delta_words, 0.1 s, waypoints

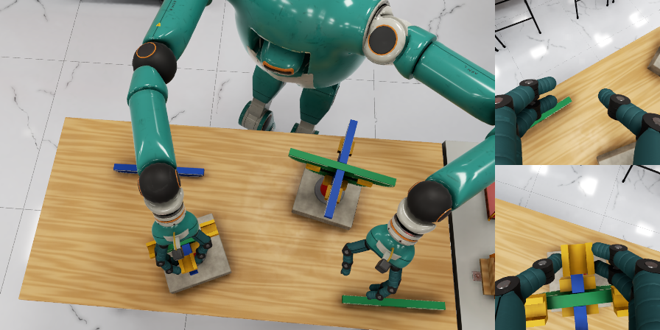R -136 950 155, 11 89 -44, -96 -2 -28, 30, tips 0 -23 145, 12 23 146, -12 24 146. L 221 928 114, -36 81 -46, -78 0 62, 46, tips 0 32 145, 12 -32 147, -12 -31 147. Base. Camera 1168, -1 93 37, 100 1 0

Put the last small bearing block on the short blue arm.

R down 3 tipaway 0 close 15t500506499i500495499m500495499 L right 0 tipaway 0 close 1t500500500i500500500m500500500 B500500500
